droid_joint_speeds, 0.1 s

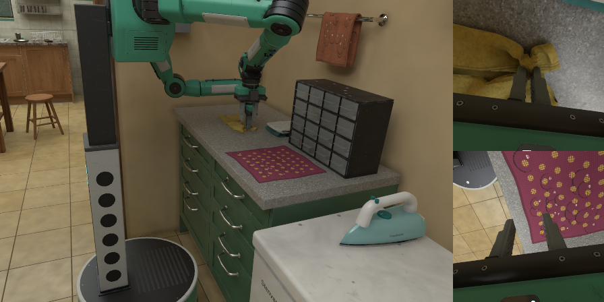R joints 90 51 -124 126 -111 63 -6, 414 -235 1099, 0 0 -100, 100 -7 0, 40. L joints 23 -3 -14 71 3 -93 11, 608 132 929, 0 -1 -100, -5 -100 1, 8. Torso joints 935. Base. Camera -186 -1394 1485, 38 85 -38, 92 -39 5

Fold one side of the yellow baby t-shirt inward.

[0.00, 0.01, 0.00, 0.01, -0.01, 0.00, 0.00, 0.63, -0.01, 0.03, 0.13, 0.21, 0.19, -0.19, -0.10, 0.94, 0.001, 0.000, 0.000, 0.00]
